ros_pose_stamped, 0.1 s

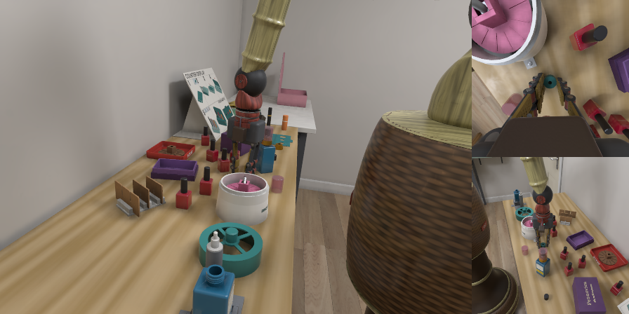R 510 -24 24, 1 0 -100, 100 10 1, 27. Base. Camera 94 646 382, 52 -78 -34, -82 -57 7
pose: {position: {x: 0.5097, y: -0.0236, z: 0.0242}, orientation: {x: 0.671, y: 0.741, z: 0.002, w: 0.002}}
gripper: {position: 0.0271}
base: {forward: 0.0000, left: 0.0000, turn_left: 0.000}

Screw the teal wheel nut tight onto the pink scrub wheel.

pose: {position: {x: 0.5107, y: -0.0238, z: 0.0428}, orientation: {x: 0.668, y: 0.744, z: 0.002, w: 0.003}}
gripper: {position: 0.0003}
base: {forward: 0.0001, left: -0.0001, turn_left: 0.000}
